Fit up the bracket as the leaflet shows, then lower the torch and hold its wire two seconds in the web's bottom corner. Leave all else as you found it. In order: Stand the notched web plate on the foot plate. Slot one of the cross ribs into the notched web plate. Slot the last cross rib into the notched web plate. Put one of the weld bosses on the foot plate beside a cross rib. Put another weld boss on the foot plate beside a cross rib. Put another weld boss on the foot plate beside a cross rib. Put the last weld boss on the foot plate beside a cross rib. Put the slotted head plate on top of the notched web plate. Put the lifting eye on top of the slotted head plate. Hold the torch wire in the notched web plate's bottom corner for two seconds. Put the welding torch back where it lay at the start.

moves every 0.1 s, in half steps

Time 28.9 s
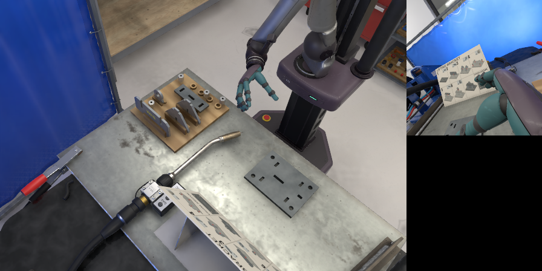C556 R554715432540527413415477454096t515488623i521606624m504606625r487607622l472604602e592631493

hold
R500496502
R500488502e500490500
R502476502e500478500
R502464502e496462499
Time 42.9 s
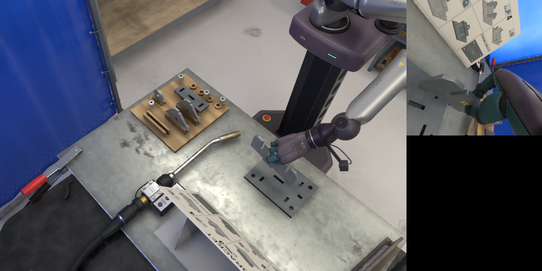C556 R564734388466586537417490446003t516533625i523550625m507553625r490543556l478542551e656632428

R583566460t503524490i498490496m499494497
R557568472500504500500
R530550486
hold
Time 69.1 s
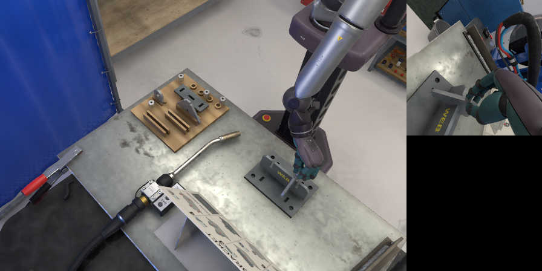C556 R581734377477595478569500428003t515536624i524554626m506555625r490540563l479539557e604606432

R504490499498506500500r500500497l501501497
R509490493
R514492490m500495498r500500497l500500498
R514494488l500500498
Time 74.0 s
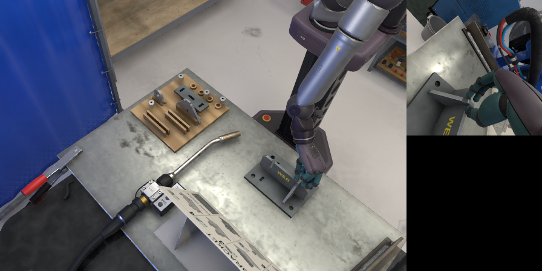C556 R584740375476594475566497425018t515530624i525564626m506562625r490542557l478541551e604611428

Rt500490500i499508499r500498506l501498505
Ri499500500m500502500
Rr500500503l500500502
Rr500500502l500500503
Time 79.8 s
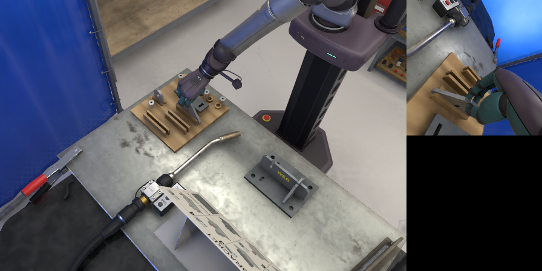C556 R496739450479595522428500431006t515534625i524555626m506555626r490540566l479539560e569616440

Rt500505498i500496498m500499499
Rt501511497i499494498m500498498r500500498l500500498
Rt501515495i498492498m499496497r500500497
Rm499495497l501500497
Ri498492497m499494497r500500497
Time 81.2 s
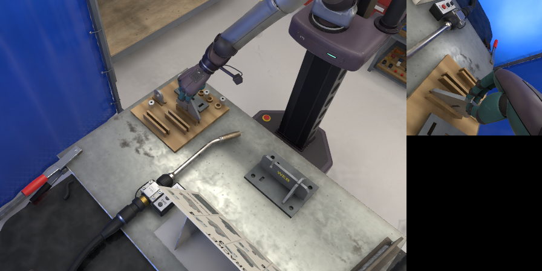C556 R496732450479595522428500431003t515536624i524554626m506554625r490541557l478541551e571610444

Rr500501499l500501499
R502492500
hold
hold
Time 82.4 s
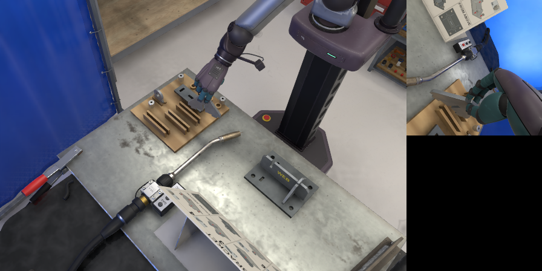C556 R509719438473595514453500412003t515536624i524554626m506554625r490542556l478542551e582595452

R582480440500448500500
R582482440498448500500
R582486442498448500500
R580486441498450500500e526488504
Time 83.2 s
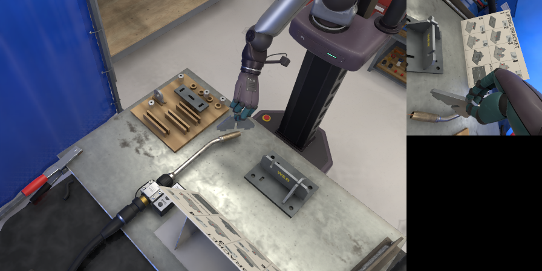C556 R537715417469595496511499401003t515536624i524554626m506554625r490542556l478542551e591590455

R580496439498448500500
R578498441500450500500
R580500439500450500500
R580504441500450500500
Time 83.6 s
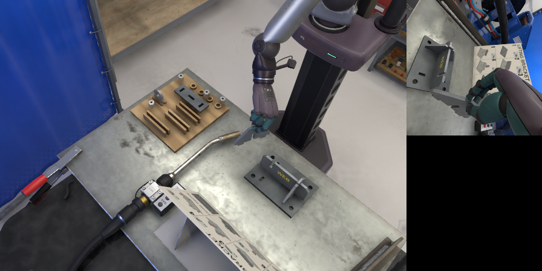C556 R549715406471595487538499408003t515536624i524554626m506554625r490542556l478542551e593590454

R580510441498448500500
R576516443498450500500
R564530451498458500500
R550540463500468500500
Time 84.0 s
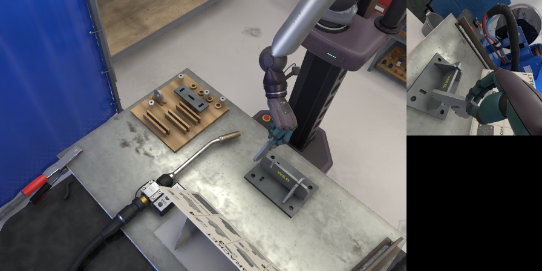C556 R562718396476595480562499422003t515536624i524554626m506554625r490542556l478542551e593593449

R531534481500480500500
hold
hold
R502498502
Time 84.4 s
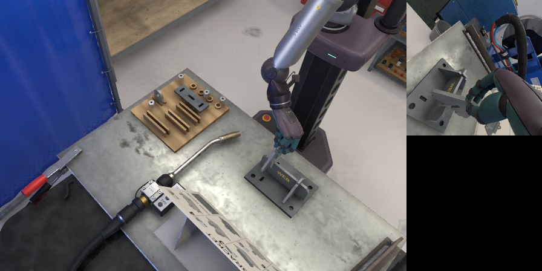C556 R566723393478595478569499427003t515536624i524554626m506554625r490542556l478542551e592596445

hold
hold
R497504504496500499500
R497510504492500499500
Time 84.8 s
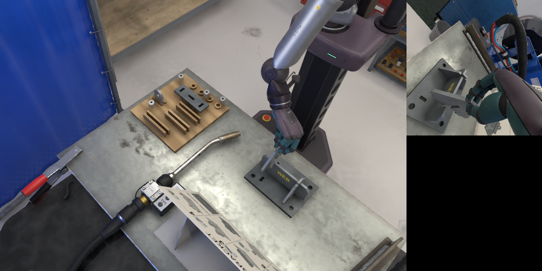C556 R566723393478595477569499427003t515536624i524554626m506554625r490542556l478542551e592596445

R497518504e486522484
R497524504494500499500
R499534504
R501542504
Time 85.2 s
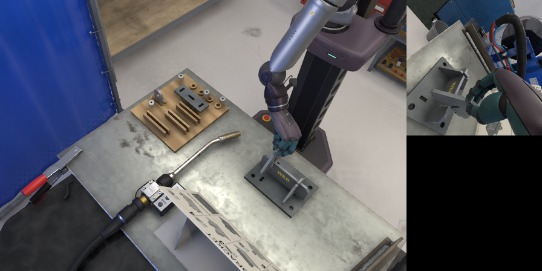C556 R565727393479594474569496428003t515536624i524554626m506555625r490542556l478542551e590600443

R501538504
R499526504
hold
hold
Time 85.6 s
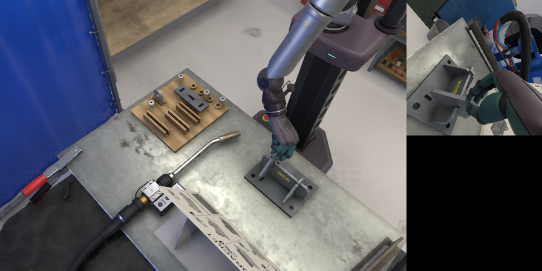C556 R565733393479594474569496428003t515536624i524554626m506554625r490542556l478542551e587604439

R502498502
hold
Rt500513495r499501500
hold
hold
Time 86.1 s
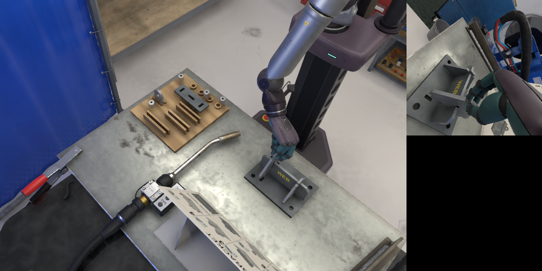C556 R566733393479594474569496428003t514536624i524554626m506555625r490543556l478542551e587604439

R501500504
R501502504
R501506504
R501510504
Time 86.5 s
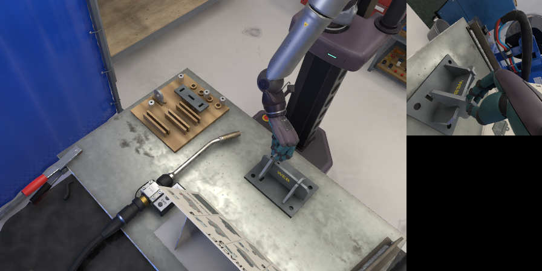C556 R566734393479594474569496428003t514536624i524554626m506555625r490543556l478542551e587604439

R499516504
R499520504
R500522502
R500520502
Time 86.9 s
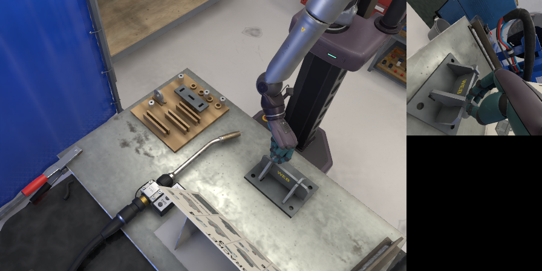C556 R566737393479594474569496428003t514536624i524554626m506555625r490543556l478542551e586607437

R502516502
hold
R501504504
R499502504
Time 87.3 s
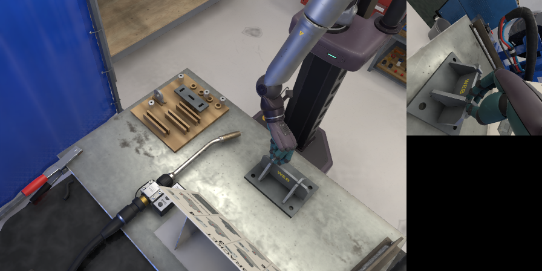C556 R566740393479594474569496428003t514536624i524554626m506555625r490543556l478542551e585609436

R499504504
hold
hold
hold
R501496504498502500500
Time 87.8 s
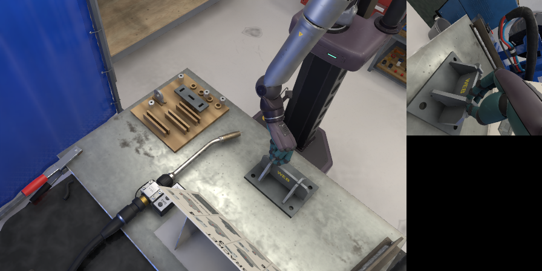C556 R566740393479594474569496428003t514536624i523553626m506555625r490543556l478542551e585610436

R501494504
R501494504496502499500
hold
R501498504
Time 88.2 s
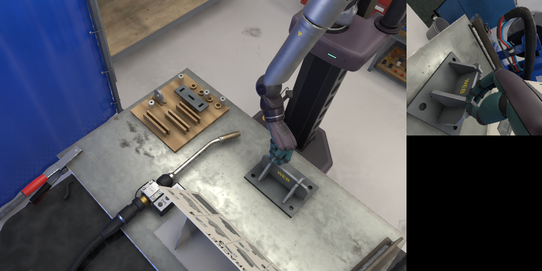C556 R566740394479594473568494427003t514536624i523553626m506555625r490543556l478542551e584609436

hold
R501502504t502513497i499493498
R500504502
hold
hold
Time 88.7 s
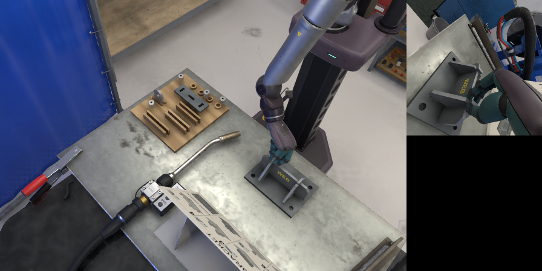C556 R566740393479594472568494427003t514536625i524553626m506555625r490543556l478542551e584610436

hold
R501498504498502500500
R501492506496504501500
hold
R501490504
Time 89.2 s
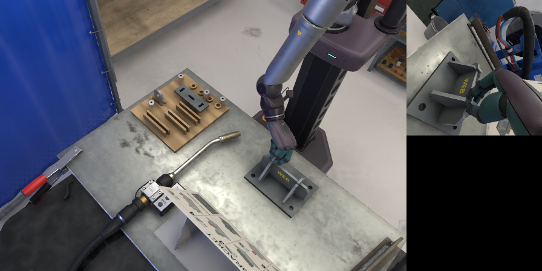C556 R566740394478593472567493426003t514536625i524553626m506555625r490543556l478542551e584609436

hold
hold
hold
hold
hold
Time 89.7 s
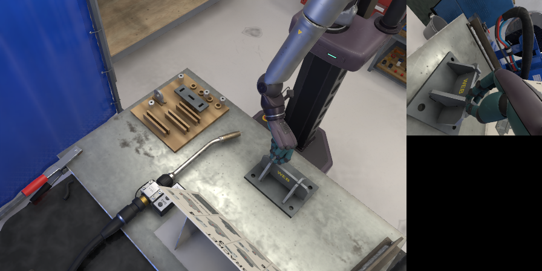C556 R566739394478593471567493426003t514536625i524553626m506555625r490543556l478542551e584609436

R500498502500502500500
hold
R502502502
R501502504
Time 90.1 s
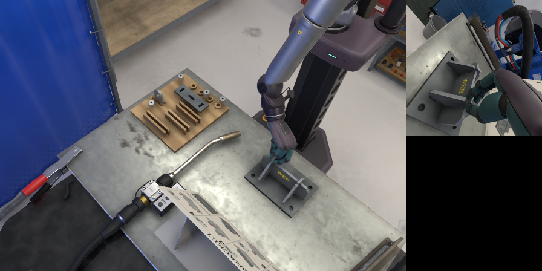C556 R566740394477593472566493425003t514536625i524553626m506555625r490543556l478542551e584609436

R501504504t502513495i498493497
hold
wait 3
R500500502t502507498i499496498m500497498
Rt500501500i500499500m500499500
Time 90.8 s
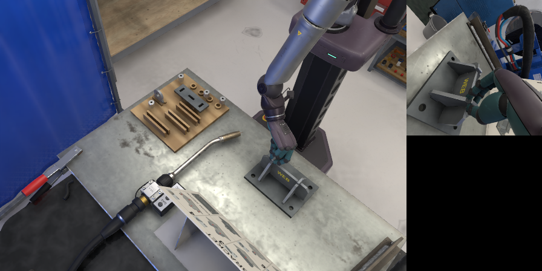C556 R566740394477593472566493425004t514536624i524554626m506555625r490543556l478542551e584610436

Rt500498500i500502500m500502500
Rt500496500i500504500m500504500
Rt501491500i500513500m500510500r500499502l500499501
Rt501489500i499512499m500509500r500498504l500499503
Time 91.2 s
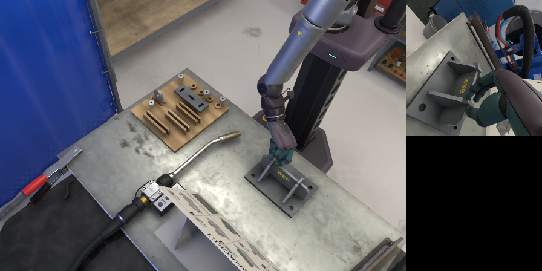C556 R566740394477593472566493425016t514531624i524563626m506562625r490542557l478541551e584610436

Rt502489500i499507499r500499503l501498506
R499500504t502491500r500499506l500500504
Rl500500502
Rt502496501r500499505l500500502
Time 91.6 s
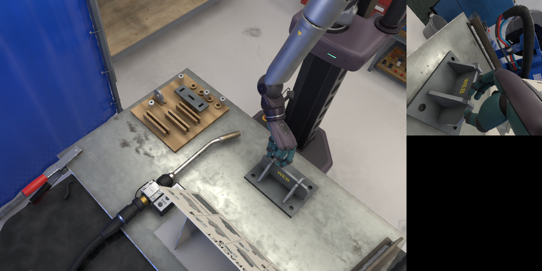C556 R566740394477593472566493425027t514524623i523566625m506566625r490541563l478540556e584610436

Rr500500502
Rt502498501r500500502
Rt503498501l501500501
Rt503499501l501500501
R499498504
R494470515500508500500t503499501l500500501
R487440532500516500500t503492500i500507500m500507500
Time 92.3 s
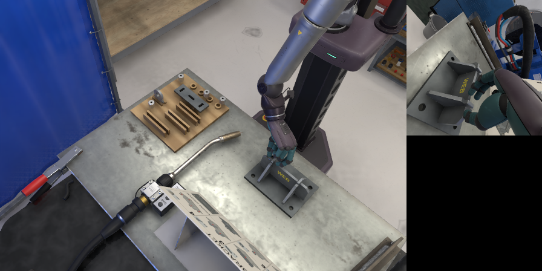C556 R566739394477593472566494425028t516523625i523566625m506566625r490540566l478540559e584609436

R473430555500530500500t500495500m500508500l500499501
R466444574502540500500t498498499
R457470584502548500500t498501500
R454486590504550501500e504476525
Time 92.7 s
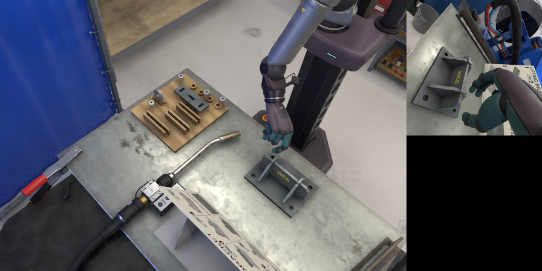C556 R561730404472593477550494414039t516519624i523573625m506573625r490540566l478539560e586600444

R454494592504552501500e500486516
R454498592504552501500e498492510
R454502592502552500500
R454504592502552502500
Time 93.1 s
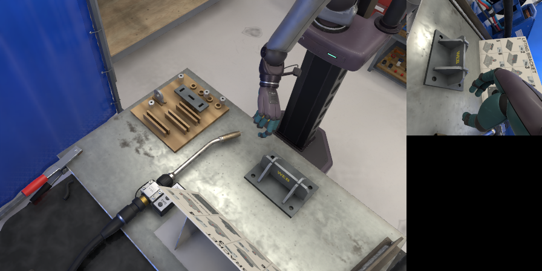C556 R553730418467594488524496403039t515519625i523573625m506574625r490540566l478539560e586598447

R454508592504552503500
R454510592504552503500
R454512592504552501500
R454514592502552500500
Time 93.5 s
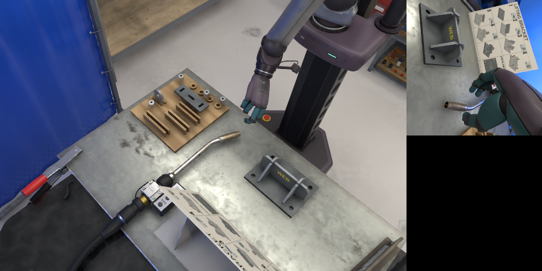C556 R545731433464593499495497400039t515519625i523573625m506574625r490540566l478539560e583599447

R454516592502552500500
R452520592504552503500
R452524590504550503500
R452528590504550503500e464540482
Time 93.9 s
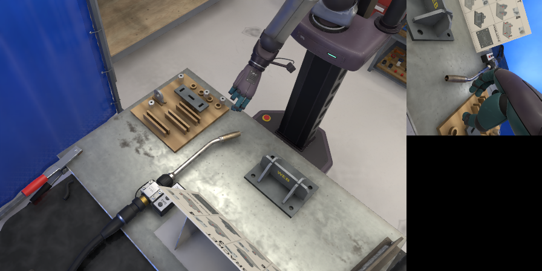C556 R537734448466593511467499406039t515519625i523573625m506574625r490540566l478539560e578603446

R452534592504552501500e458550481
R452542590502550500500e452558481
R461550573502542500500e453564479
R474552553502528502500e457566477
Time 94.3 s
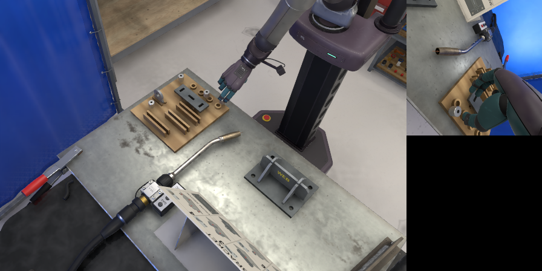C556 R530741462470593521442500418039t515519625i523573625m506574625r490540566l478539560e570611443

R487540530502516502500
hold
R499508506
hold
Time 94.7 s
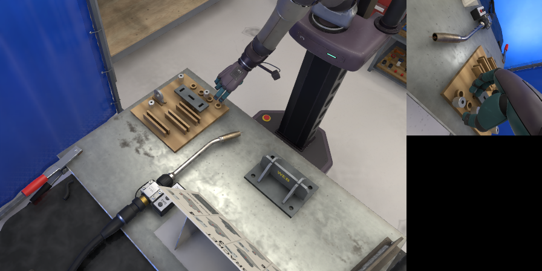C556 R528746466471593524437500423039t515519625i523573625m506574625r490540566l478539560e567618441

hold
R500520500t500503499m500499500
R500540500t500508499i500498500m500497499r500500499l501500499
R500548502t500503500i500500501m500499500r501500500l501500500
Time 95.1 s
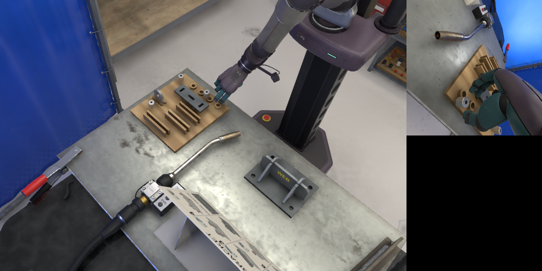C556 R528749466471593524437500423033t515524624i523573625m506572625r490540566l479539559e566620440

R500540502t500505500i500498500m500498500r500500499l501500499
R502524502i500495500m500496500r500500501l500500501
R502514500i500494500m500496500
Rt500503500i500495500m500496500
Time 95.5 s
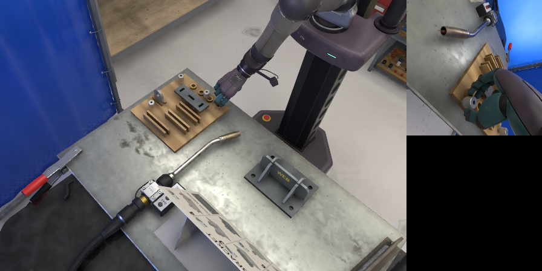C556 R528754465471593524437500423026t515527624i523568625m506568625r490540567l479539560e563626438

Ri500495500m500496500
Rt500503500i500495500m500496500
R501502504t500498500i500494500m500496500
Ri500493499m500496500
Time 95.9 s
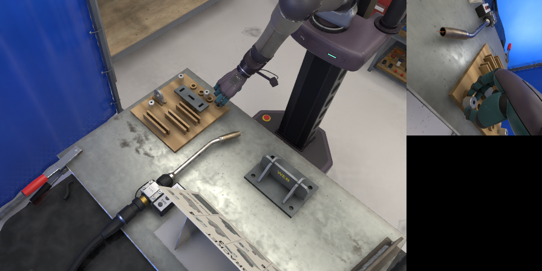C556 R528753465470593523437499423021t515528624i523565626m506563625r490540567l479539560e563627438

Ri500493499m500496500
Ri500493499m500496500
Ri500499499m500496500
Ri500501500m500496500
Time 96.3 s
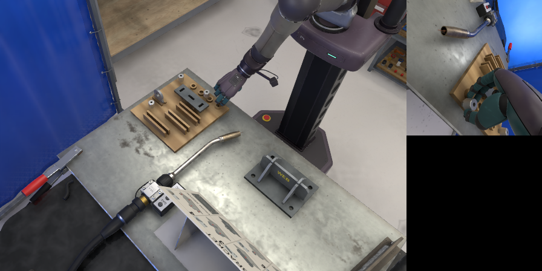C556 R528754466471593524437500423019t515525624i523560625m506559625r490540567l479539560e563627438

Ri500499500m501500500
Rt500506499i500497500m500499499r500500499l500500499
Rt500511498i500495499m500497498r500500497l501500497
R502492502t500512497i499495498m500495497
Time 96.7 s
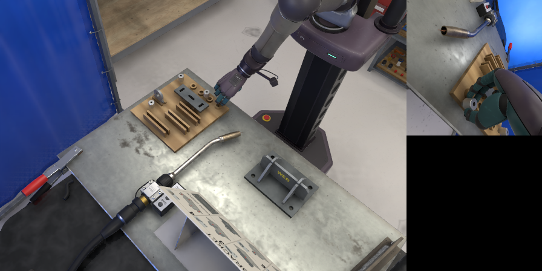C556 R528754466471593524437500423017t515527624i524559625m506559625r490540565l479539558e563627438

R502478502t500507499i499496499m500496499r500500497l501501497
R508452487500502500500t501507499m500496499r500500497l501500497
R520426461500504500500r500500497l500500498
R533414428500506500500r500500497l500500498
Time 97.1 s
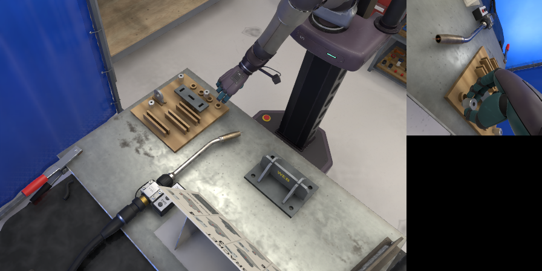C556 R529746462471593524436500423017t515527624i524559626m507559625r490540561l479539555e567620439

R547418404500510500500t501508498m499496498r500500497l500500498
R556434387500512498500t501510497i499495498l500501498
R559450376500514498500t501511497m499495497r500501497l500501498
R562462370500514498500
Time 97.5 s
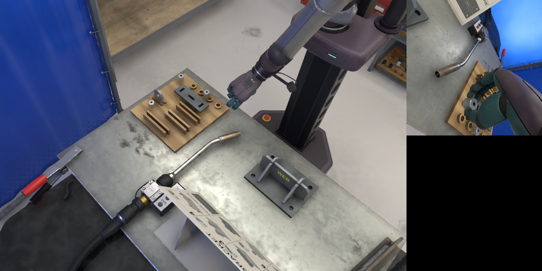C556 R538736445473593526431500428016t515528624i523559625m506559625r490541558l479540552e590605438

R565470368500514498500i499494498m500495498l500501499
R567474369500514500500r499501499l500501499
R567480367500514500500
R565486366500514500500
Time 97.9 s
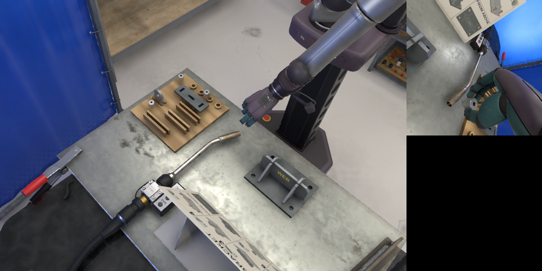C556 R548732424476593529425501434016t515528624i523559625m506559625r490541557l478541551e618605433

R565488364498512498500r500502499
R566492362498512498500e709636483
R568494361498512500500e685652496
R568500363500512500500e650658501
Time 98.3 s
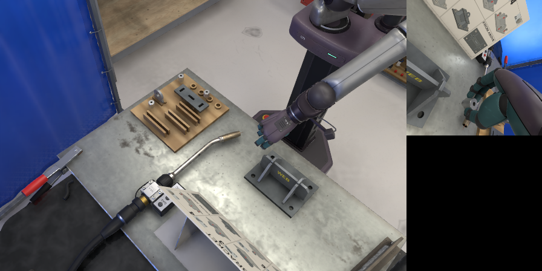C556 R558731401479593530421502439016t515528624i523559625m506559625r490543556l478541551e650623429

R567504365500514502500e607648504
R565510368500514500500e569632500
R564516370500514500500
R562526372500514500500
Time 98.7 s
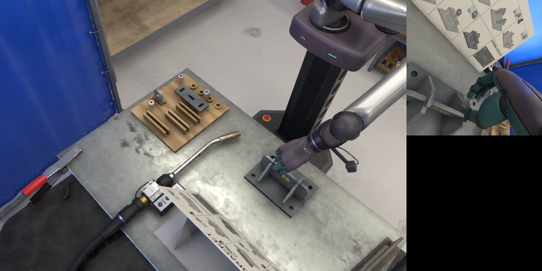C556 R569733380481593532416502445016t515528624i523559625m506559625r490543556l478541551e665645429

R561538376500512500500
R553554391500512500500
R541570415
R527570445500506500500e472578482
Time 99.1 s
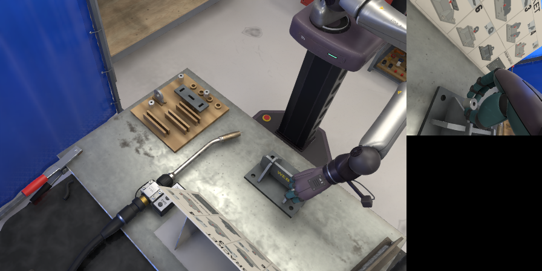C556 R577742362483593533413502451016t515528624i523559625m506559625r490543556l478541551e662660426

R514558472
R506542489
R502530498
R500526502498500498500
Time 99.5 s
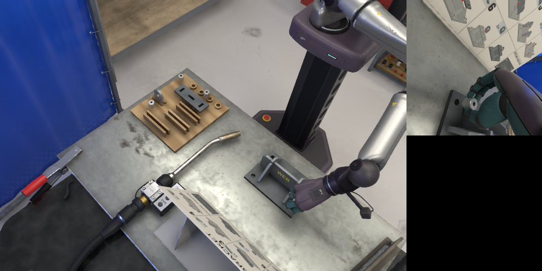C556 R579749360483593534413502451016t515528624i523559625m506559625r490543556l478541551e660668425

R500526502
R499520504
R500514502
hold
